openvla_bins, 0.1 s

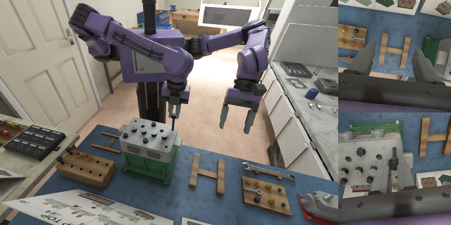R 20 6 609, -4 76 65, 98 14 -10, 16. L 214 47 513, -15 96 24, -96 -20 19, 68. Base. Camera 701, 3 -76 -65

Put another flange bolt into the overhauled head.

127 137 135 128 128 128 1 128 128 128 128 128 128 184 128 128 128
